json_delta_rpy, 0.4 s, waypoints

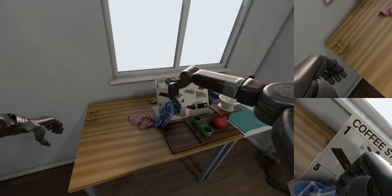R 683 -257 966, 0 -1 -100, 99 15 0, 0, tips 14 40 124, 21 51 126, 5 50 125, -12 48 122, -28 49 110. L 476 332 952, 0 0 -100, -98 20 0, 44, tips 15 -17 124, 21 -77 126, 4 -76 126, -12 -77 122, -27 -79 109. Base. Camera 126 -12 1353, 82 -13 -55, -14 -99 1

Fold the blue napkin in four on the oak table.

{"right": {"position": {"x": -19.7, "y": 13.2, "z": 51.7}, "thumb": {"thumb_x": 4.4, "thumb_y": 29.4, "thumb_z": -14.3}, "index": {"index_x": -1.2, "index_y": -18.3, "index_z": -8.4}, "middle": {"middle_x": 0.5, "middle_y": -7.5, "middle_z": -4.5}, "ring": {"ring_x": 0.0, "ring_y": -0.1, "ring_z": 0.0}, "little": {"little_x": 0.1, "little_y": 0.0, "little_z": 0.0}}, "left": {"thumb": {"thumb_x": -0.2, "thumb_y": 0.5, "thumb_z": -0.1}, "middle": {"middle_x": 0.0, "middle_y": -0.1, "middle_z": 0.0}, "little": {"little_x": 0.1, "little_y": 0.0, "little_z": 0.0}}}
